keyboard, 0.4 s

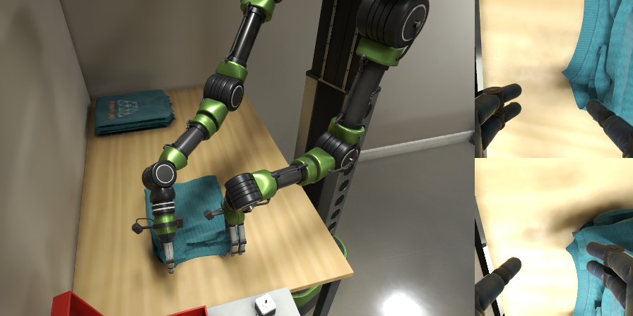R -184 819 549, -1 99 -17, -28 16 95, 72, tips 0 -45 145, 12 44 147, -12 44 146. L -6 817 603, -3 98 -17, -28 16 95, 72, tips 0 45 145, 12 -44 146, -12 -44 147. Base. Camera 1716, 1 64 77, 100 -1 0

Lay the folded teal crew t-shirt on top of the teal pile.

R> a12 r16 w32 i4 j1 L> a9 r15 w30 i4 j3
